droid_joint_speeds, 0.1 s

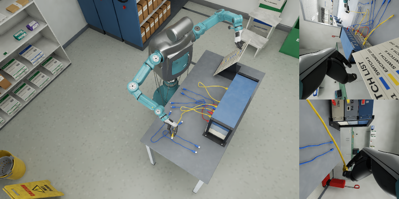R joints 60 76 -65 93 37 -23 -3, 604 -498 963, 54 -49 -68, 76 62 16, 2, tips 15 33 124, 16 57 126, 6 45 63. L joints 87 94 -48 118 103 -68 -45, 437 406 1181, 50 28 -82, -48 87 0, 14, tips 15 -26 124, 15 -67 126, 7 -44 74. Torso joints 298. Base. Camera 1064 -915 2526, -46 26 -85, 61 79 -9

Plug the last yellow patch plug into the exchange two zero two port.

[0.46, 0.23, 0.07, 0.37, 0.85, -0.40, -0.70, 1.00, 0.000, 0.000, 0.000, 0.000, 0.000, 0.000, 0.000, 0.000, 0.000, 0.00, 0.00, 0.00, 0.00, 0.00, 0.00, 0.00, 0.85, 0.000, 0.000, 0.000, 0.000, 0.000, 0.000, 0.000, 0.000, 0.000, 0.000, 0.000, 0.000, 0.00]
